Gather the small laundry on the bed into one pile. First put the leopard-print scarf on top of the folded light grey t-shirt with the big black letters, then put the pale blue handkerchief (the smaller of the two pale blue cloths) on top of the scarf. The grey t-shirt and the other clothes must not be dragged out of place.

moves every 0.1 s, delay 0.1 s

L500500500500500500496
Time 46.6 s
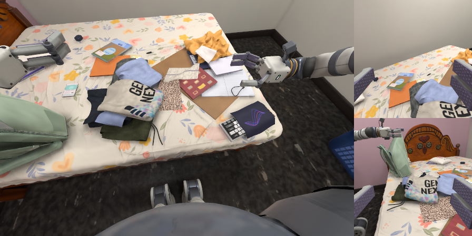C561 R551572337400507503503511599120e609519289 L416537327508507599596525491120e374530214

L506507505496499500500
L515518514490498499490
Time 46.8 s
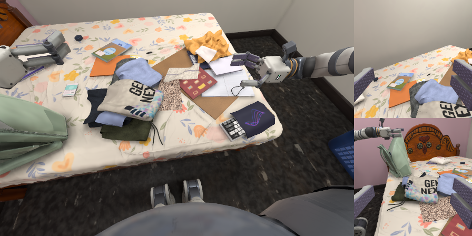C561 R551572337400507503503511599120e609519289 L418538328507510599597524491120e374529216

L525529522485496499500
L531536525482495499484
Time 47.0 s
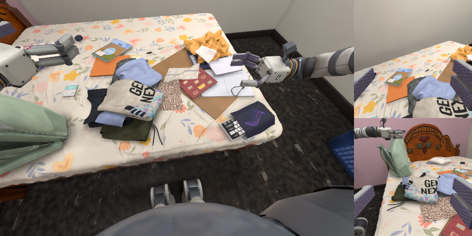C561 R551572337400507503503511599120e609519289 L421543332505518598597523491120e374521226

L535539524481495499500
L537539523481495498482
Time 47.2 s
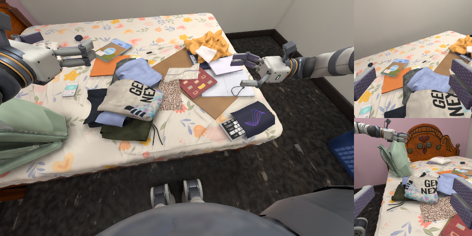C561 R551572337400507503503511599120e609519289 L428551337502530595597521491104e377513241

L538539522481495498500
L539540520482496498495
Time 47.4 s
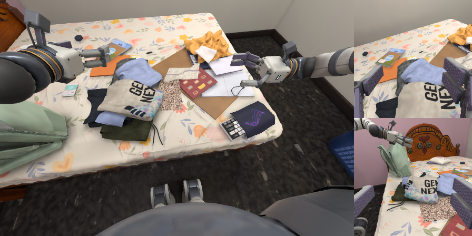C561 R551572337400507503503511599120e609519288 L435558342499542591598518492099e384508255

L541540517483496498500
L541540515484496498496
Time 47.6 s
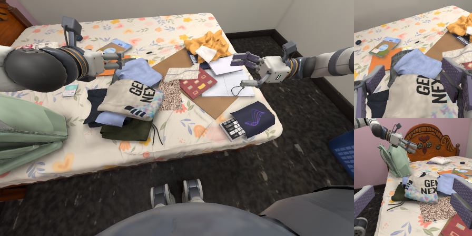C561 R551572337400507503503511599120e609519288 L446569347497555584599516494091e393506267

L542540512484496498500
L542540510485497497495
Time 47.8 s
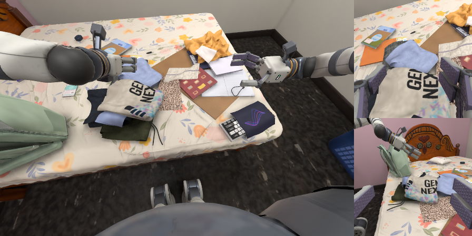C561 R551572337400507503503511599120e609519288 L454577349495563577599514495086e402507276

L543540507485497496500
L543540504485497496496
